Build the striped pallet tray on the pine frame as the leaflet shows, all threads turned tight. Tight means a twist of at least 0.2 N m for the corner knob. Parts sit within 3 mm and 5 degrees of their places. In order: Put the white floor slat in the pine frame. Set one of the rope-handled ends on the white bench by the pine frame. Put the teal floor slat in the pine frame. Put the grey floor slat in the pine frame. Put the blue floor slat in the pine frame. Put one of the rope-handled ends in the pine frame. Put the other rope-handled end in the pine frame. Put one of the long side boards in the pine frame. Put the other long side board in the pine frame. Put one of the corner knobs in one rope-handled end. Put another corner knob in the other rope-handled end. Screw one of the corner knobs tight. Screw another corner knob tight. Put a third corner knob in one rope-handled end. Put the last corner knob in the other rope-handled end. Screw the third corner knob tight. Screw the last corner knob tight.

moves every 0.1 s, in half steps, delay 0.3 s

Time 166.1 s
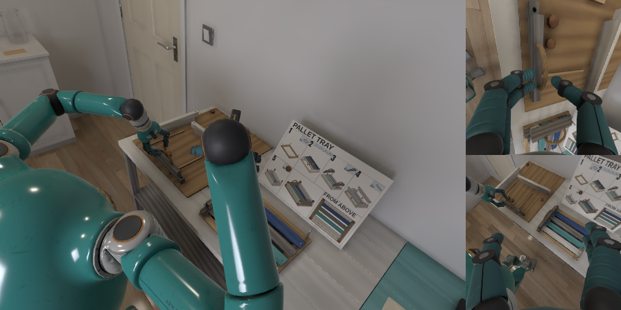C540 R506605369504573568599506487126t500425646i512574647m488574647e519612276 L448684466529591528566459563024t500521646i512480646m488480647e357639464

L506516506
L503510503
hold
hold
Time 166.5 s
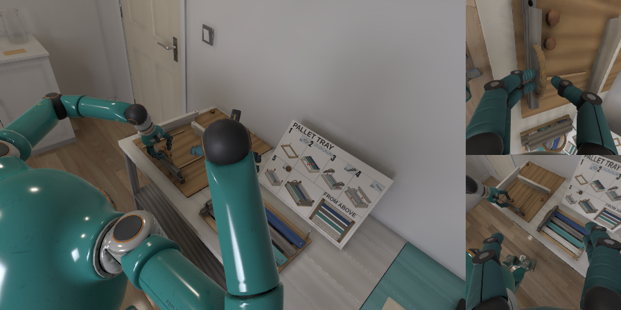C540 R507605369504573568599506487126t500425646i512574647m488574647e519612276 L450689469530591528566459563024t500521646i512480646m488480647e359643463

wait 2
Lt500495500i500504500m500506500
hold
Lt500495500i500504500
Lt500495500i500505500m500506500
Lt500495500m500506500
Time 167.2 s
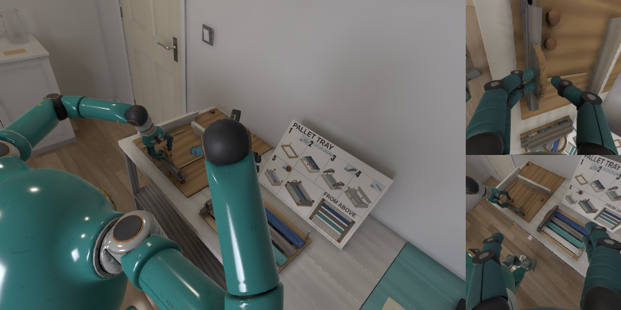C540 R506605369504573568599506487126t500425646i512574647m488574647e519612276 L451690469530591528566459563023t500520646i512480646m488481647e359644463

Lt500495500i500505500m500506500
Lt500495500i500505500m500506500
Lt500495500i500505500m500506500
Lt500495500i500505500
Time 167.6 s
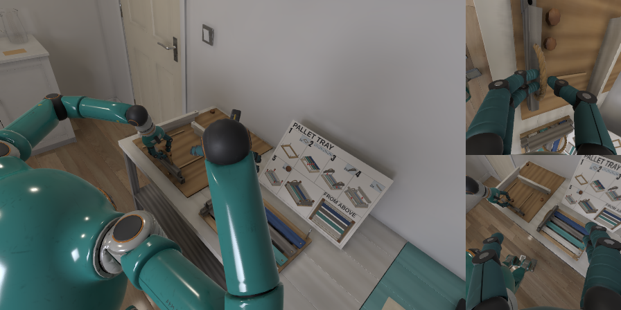C540 R506605369504573568599506487126t500425646i512574647m488574647e519612276 L450690469530591528566459563010t500514646i512486646m488488647e359644463

Lt500499500i500505500m500502499
Li500502500m500501499
Lt500495498i500502499m500506498
Lt500491496i500504498m500508497
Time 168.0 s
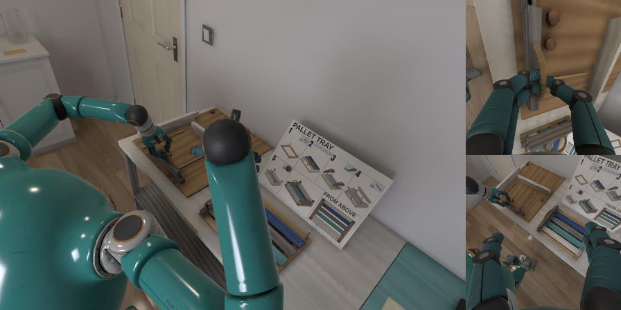C540 R506605369504573568599506487126t500425646i512574647m488574647e519612276 L450690469530591528566459563000t500509646i512491647m488493648e359644463

Lt500488494i500507496m500510496
L500494500
L500482500t500492496i500506497m500508496
L500464500
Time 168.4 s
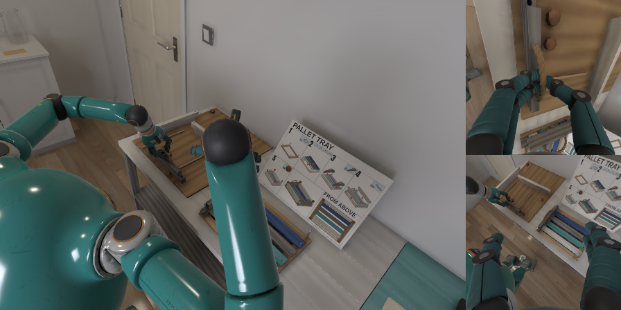C540 R506605369504573568599506487126t500425646i512574647m488574647e519612276 L450690469530591528566459563000t500506645i512493646m488496647e359644463

L500450500
L500436500
L500424500e506454500
L500422500e507452499
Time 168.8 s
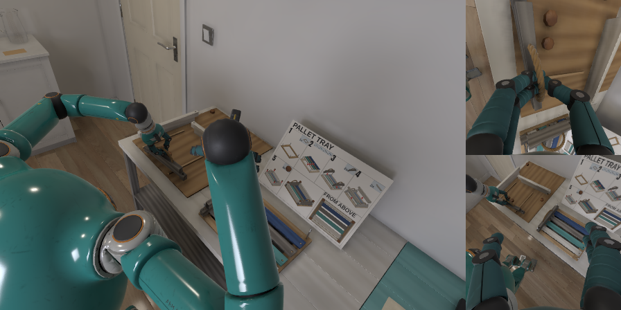C540 R506605369504573568599506487126t500425646i512574647m488574647e519612276 L450686469530591528566459563000t500503644i512495645m488497646e359642463

L500430500
L500442500
L501454501
L500472500
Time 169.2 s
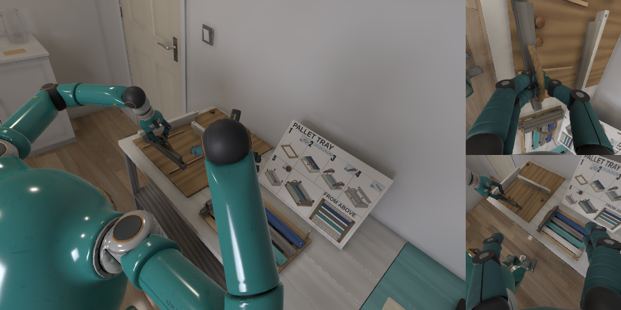C540 R506605369504573568599506487126t500425646i512574647m488574647e519612276 L450671469530591528566459563000t500503644i512495645m488497646e360633463

L500488500
hold
hold
B500500499
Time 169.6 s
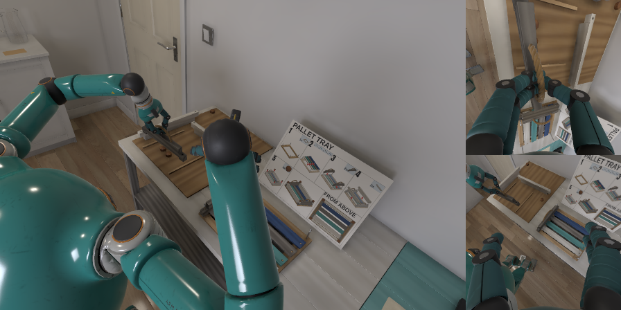C540 R507605369504573568599506487126t500425646i512574647m488574647e519612276 L450661469530591528566459563000t500503644i512495645m488497646e361628463

B502499493
B505496481
B509493467
B512491455
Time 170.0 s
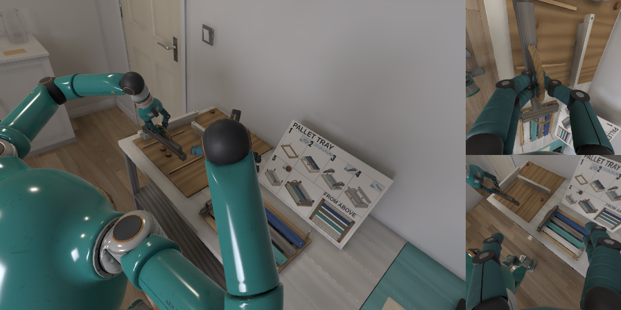C540 R507605369504573568599506487126t500425646i512574647m488574647e518612276 L451660469530591528566459563000t500503644i512495645m488497646e361627463

B515489445
B517487436
B518486430
B518485427
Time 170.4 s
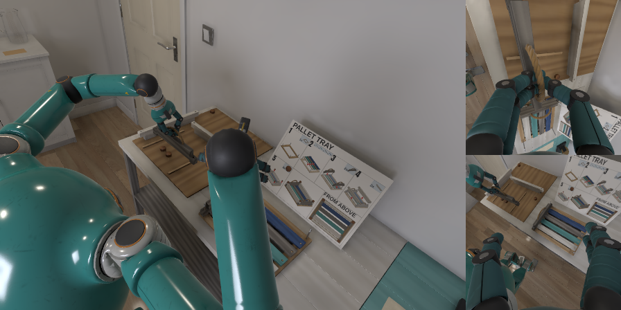C540 R513605361511573567597506478126t500425646i512574647m488574647e516612267 L466660466533591525572459556000t500503644i512495645m488497646e377628468

B518485427
B518486430
B517487435
B515488443
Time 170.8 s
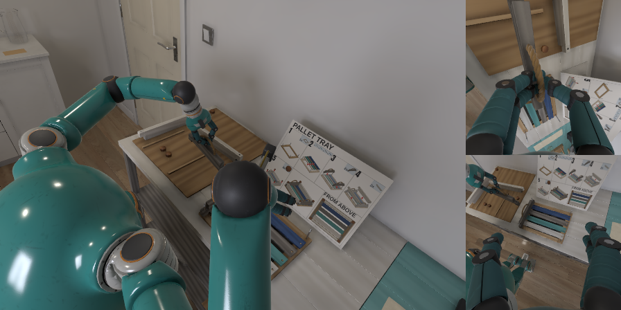C540 R523605342525573564591506458126t500425646i512574647m488574647e507612250 L500660454537591518582459540000t500503644i512495645m488497646e413628475

B512490453
B509493464
B506496476
B503498490
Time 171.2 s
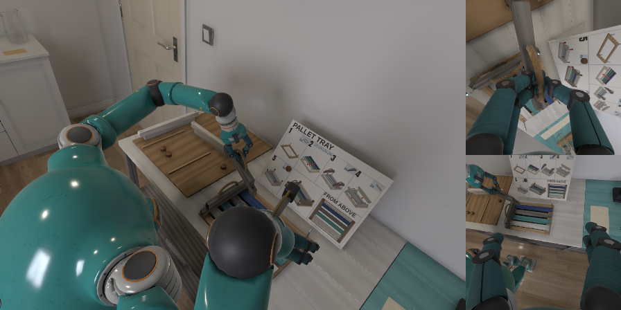C540 R530605322537573557580506441126t500425646i512574647m488574647e495612235 L530661436540591510588459523000t500503644i512495645m488497646e449627474

hold
hold
hold
hold
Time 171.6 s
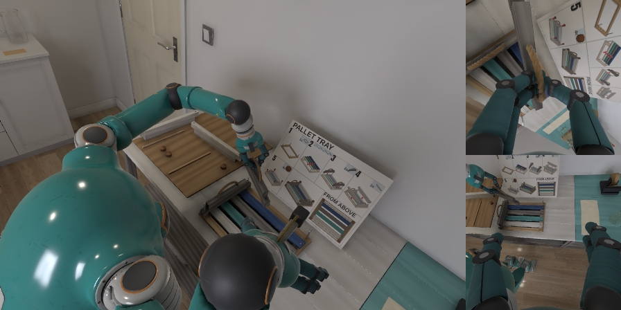C540 R531605313541573554575506435126t500425646i512574647m488574647e490612229 L540660428540591507590459516000t500503644i512495645m488497646e462627472

hold
L506490489500506500500
L512482477500512500500
L517478466500518500500
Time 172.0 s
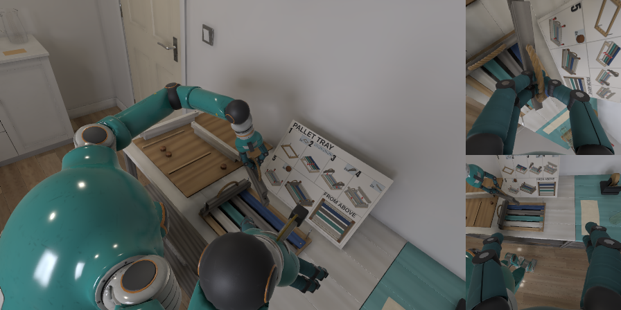C540 R531605314541573554576506435126t500425646i512574647m488574647e490612229 L539660428541591507590459516000t500503644i512495645m488497646e462627472

L522478456500524500500
L526482449500528500500
L529486441500532500500
L530494439500534500500
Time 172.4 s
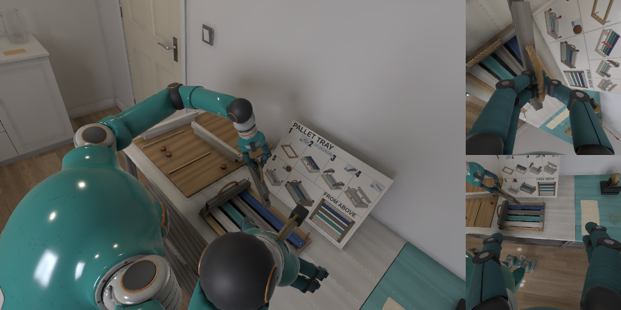C540 R531605314541573554576506435126t500425646i512574647m488574647e490612229 L542657423541591503591459509000t500503644i512495645m488497646e465626470

L532498438500534500500
L530504437500534500500
L530506437500534500500
L532510438500534500500
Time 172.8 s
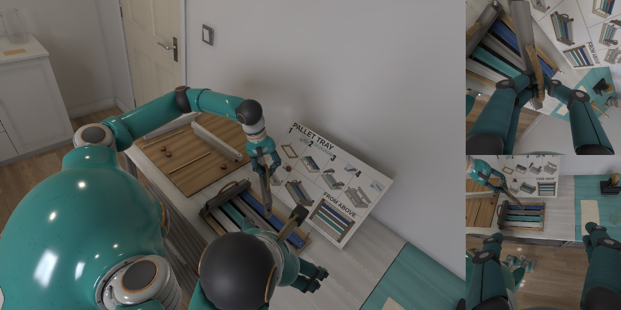C540 R531605314541573554576506435126t500425646i512574647m488574647e490612229 L548654411540591494590459487000t500503644i512495645m488497646e472625463

L532512438499534499500
L532514438499534499500
L532518438500534500500
L532522438500534500500
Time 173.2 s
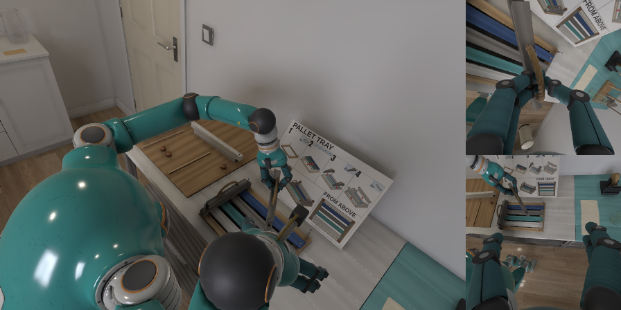C540 R531605314541573554576506435126t500425646i512574647m488574647e490612229 L554656396537592484584460464000t500503644i512495645m488497646e480626454

L530524442499532499500
L529526447499530499500
L524528454500526500500
L519530459501522499500
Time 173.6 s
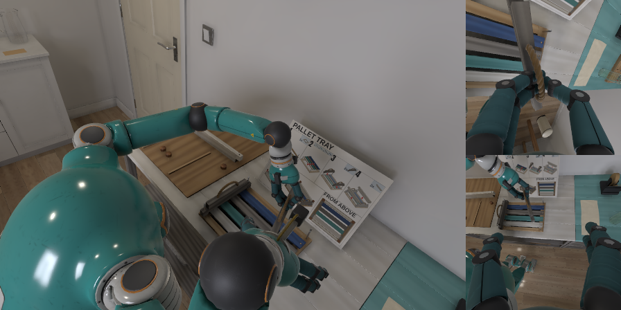C540 R531605314541573554576506435126t500425646i512574647m488574647e490612229 L561660382531592475572460443000t500503644i512495645m488497646e487629443

L516530468500516497500
L512526477499512499500
L507522485500508500500
L504514493500504500500
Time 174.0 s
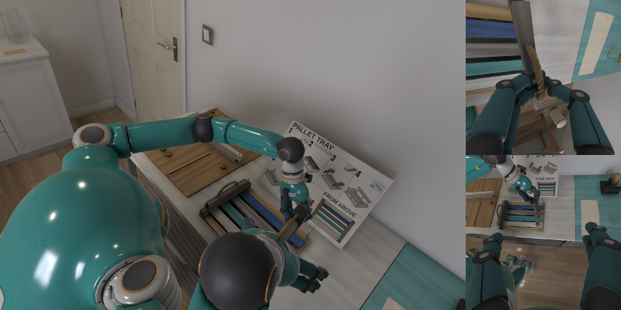C540 R531605314541573554576506435126t500425646i512574647m488574647e490612229 L566666371526592469558460430000t500503644i512495645m488497646e492631432

L501504499
hold
hold
hold
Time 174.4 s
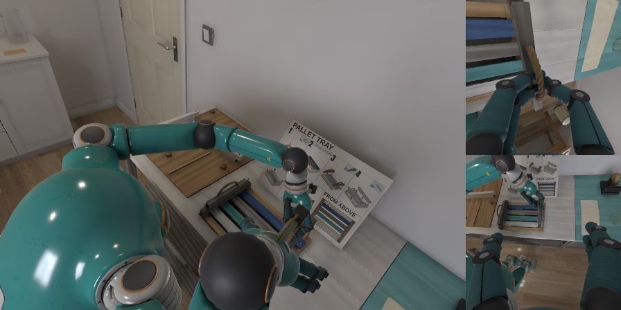C540 R531605314541573554576506435126t500425646i512574647m488574647e490612229 L568671368524591467553459426000t500503644i512495645m488497646e493634428

hold
hold
L501504501500502500500
L504506501500506500500
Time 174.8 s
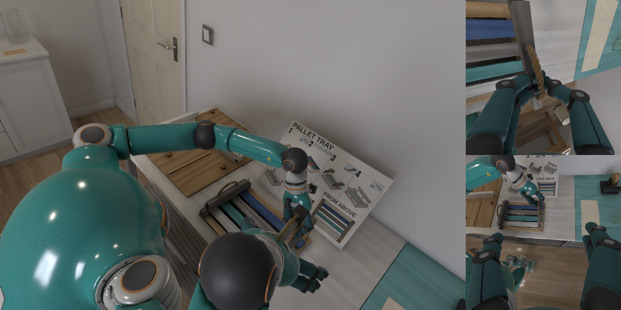C540 R531605314541573554576506435126t500425646i512574647m488574647e490612229 L568671367524591467553459426000t500503644i512495645m488497646e493634428

L504508501500506500500
L503508500500506500500
L501508501
L500508500
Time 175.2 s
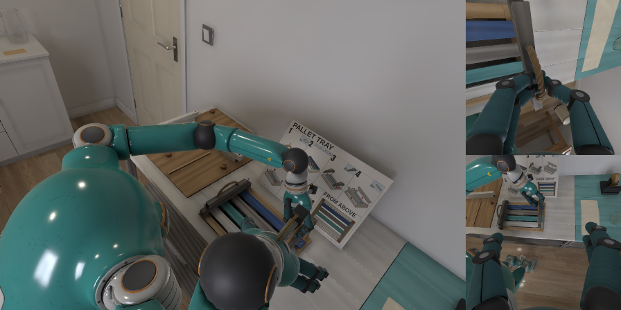C540 R531605314541573554576506435126t500425646i512574647m488574647e490612229 L569672368523591467552459425000t500503644i512495645m488497646e493634427

L500508500
L500508500
L500508500
L500508500
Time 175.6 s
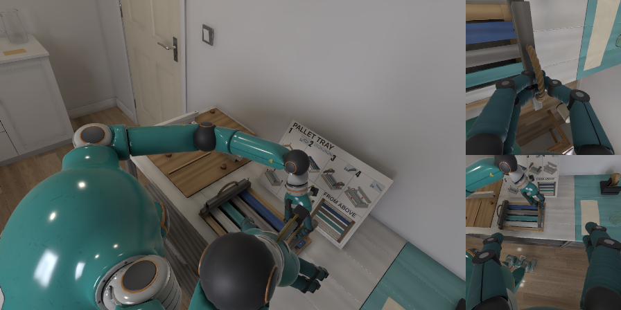C540 R531605314541573554576506435126t500425646i512574647m488574647e490612229 L569674368522591466550459423000t500503644i512495645m488497646e494635427

hold
hold
hold
hold
